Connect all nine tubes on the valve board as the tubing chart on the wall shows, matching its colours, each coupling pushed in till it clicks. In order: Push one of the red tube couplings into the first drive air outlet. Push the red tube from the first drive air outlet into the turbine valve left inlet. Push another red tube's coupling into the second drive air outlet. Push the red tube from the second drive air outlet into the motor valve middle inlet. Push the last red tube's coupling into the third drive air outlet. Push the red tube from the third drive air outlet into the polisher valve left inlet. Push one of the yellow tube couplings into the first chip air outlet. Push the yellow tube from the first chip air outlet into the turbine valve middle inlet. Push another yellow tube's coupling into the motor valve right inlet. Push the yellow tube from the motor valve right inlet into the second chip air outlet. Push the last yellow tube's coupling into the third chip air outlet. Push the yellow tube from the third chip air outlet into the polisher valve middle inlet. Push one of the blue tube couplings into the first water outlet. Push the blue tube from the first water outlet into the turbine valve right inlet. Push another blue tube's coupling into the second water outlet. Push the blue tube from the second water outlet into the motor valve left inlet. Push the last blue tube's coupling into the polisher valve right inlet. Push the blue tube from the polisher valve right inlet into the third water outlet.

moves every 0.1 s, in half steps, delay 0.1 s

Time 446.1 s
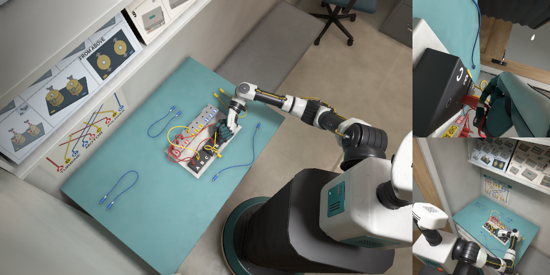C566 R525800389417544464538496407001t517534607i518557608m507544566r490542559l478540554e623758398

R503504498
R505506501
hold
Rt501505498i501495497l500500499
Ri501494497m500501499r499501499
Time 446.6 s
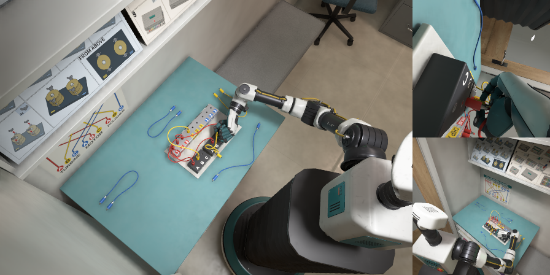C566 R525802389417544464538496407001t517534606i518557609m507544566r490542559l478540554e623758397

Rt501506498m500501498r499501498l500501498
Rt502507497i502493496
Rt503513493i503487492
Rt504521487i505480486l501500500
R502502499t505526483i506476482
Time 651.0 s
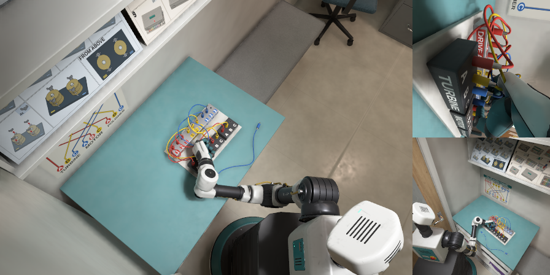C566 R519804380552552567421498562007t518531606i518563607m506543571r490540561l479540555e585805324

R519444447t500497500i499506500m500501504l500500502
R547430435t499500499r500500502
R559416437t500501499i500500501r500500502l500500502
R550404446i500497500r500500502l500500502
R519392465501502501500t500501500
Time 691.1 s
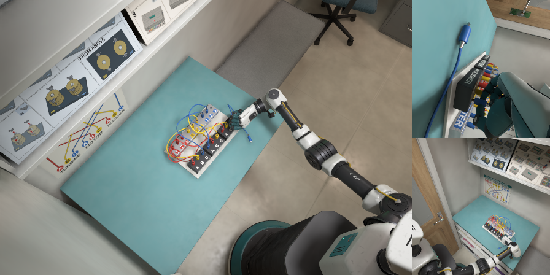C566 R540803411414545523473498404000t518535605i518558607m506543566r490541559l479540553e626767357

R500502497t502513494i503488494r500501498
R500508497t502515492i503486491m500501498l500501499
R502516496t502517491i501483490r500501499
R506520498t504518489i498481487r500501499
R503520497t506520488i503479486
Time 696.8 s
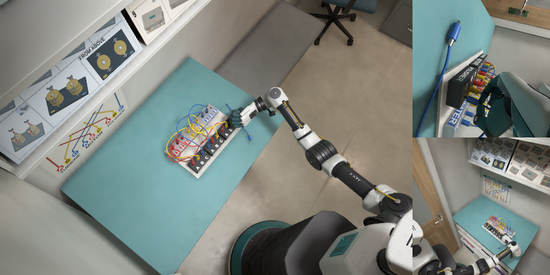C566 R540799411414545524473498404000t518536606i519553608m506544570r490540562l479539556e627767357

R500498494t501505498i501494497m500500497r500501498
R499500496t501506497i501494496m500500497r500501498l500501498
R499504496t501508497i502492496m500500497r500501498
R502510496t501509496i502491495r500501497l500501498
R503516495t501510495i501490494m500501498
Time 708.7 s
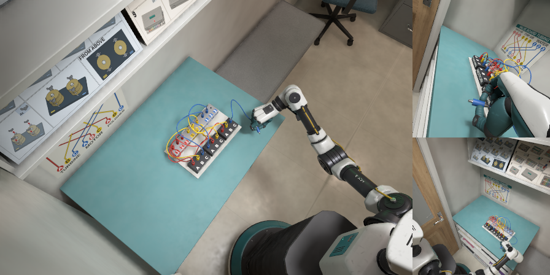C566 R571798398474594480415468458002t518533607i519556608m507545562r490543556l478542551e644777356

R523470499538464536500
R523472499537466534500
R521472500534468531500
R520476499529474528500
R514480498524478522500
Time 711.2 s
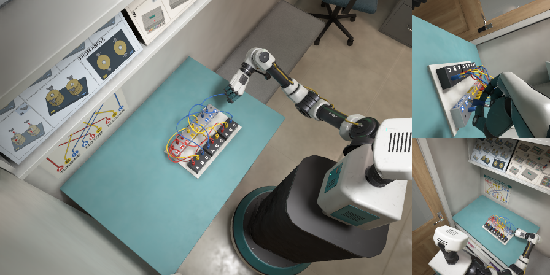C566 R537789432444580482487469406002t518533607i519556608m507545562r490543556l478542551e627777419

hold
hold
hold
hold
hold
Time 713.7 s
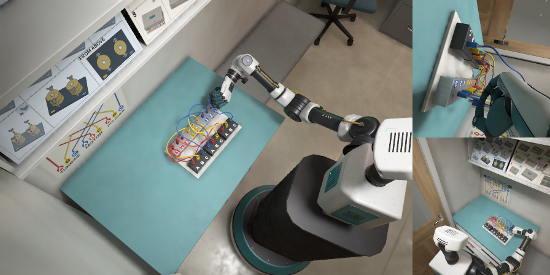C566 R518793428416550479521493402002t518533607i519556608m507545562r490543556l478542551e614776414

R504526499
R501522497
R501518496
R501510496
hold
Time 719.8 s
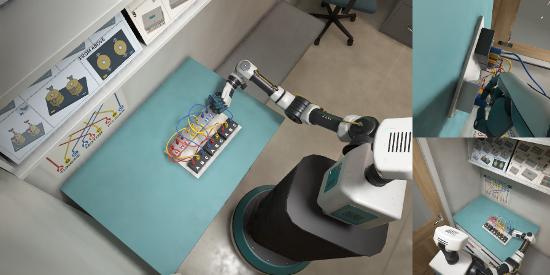C566 R520804429413545479521495402011t514528606i518565608m507544565r490543557l478542552e615778413

R604458523t500487506i498514505m500499507r500497504l501498505
R613454535500502500500t501495504i500503504r500498504l500499504
R612452544499504498500m500500503r500499505
R611450540499510498500t500499501i500499501
R603448526500516500500t501500500l501500501
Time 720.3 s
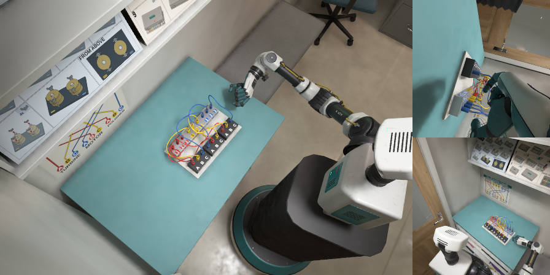C566 R546794438413546482518495402037t515511613i515583614m507543573r490540565l478539558e643777424

R573446479499520504500
R540444434496522506500
R518450417497522503500l500500501
R510458428500518500500m500500501
R506474457502512499500
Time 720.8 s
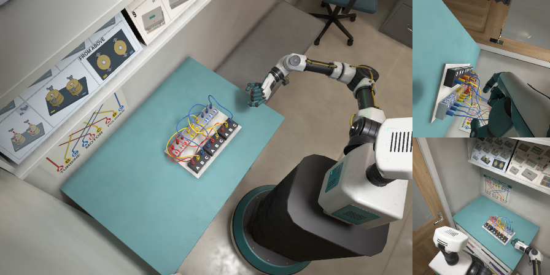C566 R560782430410544498500495400037t516511613i515583615m507543574r490540566l479539559e675750435

R502488482
hold
hold
hold
hold
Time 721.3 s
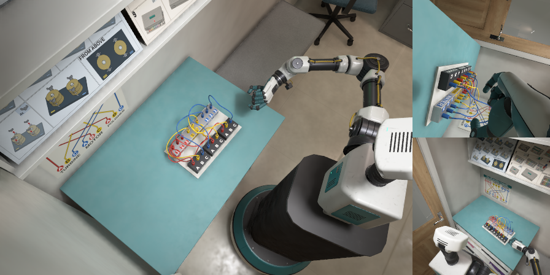C566 R560780426410544501496495400037t516511613i515583615m507543574r490540566l479539560e678735438

hold
R495498498
hold
hold
hold
hold
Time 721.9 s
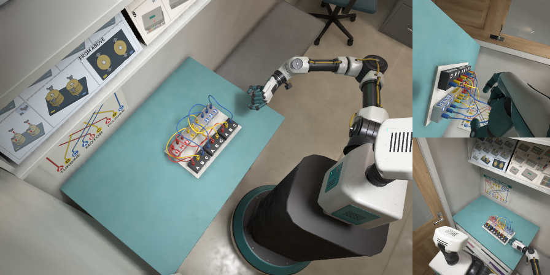C566 R560780426410544501496495400037t516511613i515583615m507543574r490540566l479539560e678737438

hold
hold
hold
hold
hold
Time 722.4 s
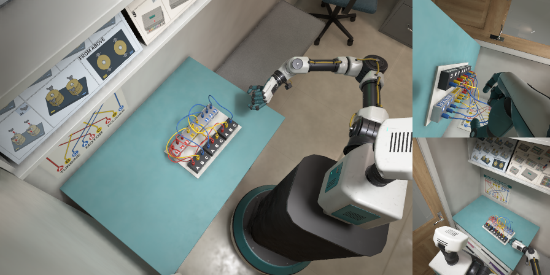C566 R560780426410544501496495400037t516511613i515583615m507543574r490540566l479539560e678737438

hold
hold
hold
hold
hold
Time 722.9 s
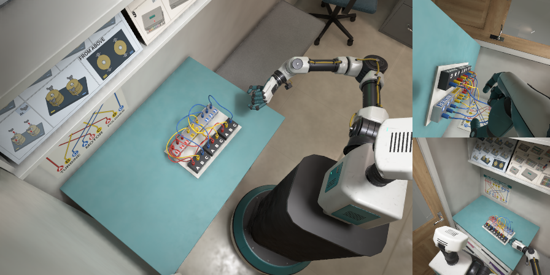C566 R560780426410544501496495400037t516511613i515583615m507543574r490540566l479539560e678737438

done
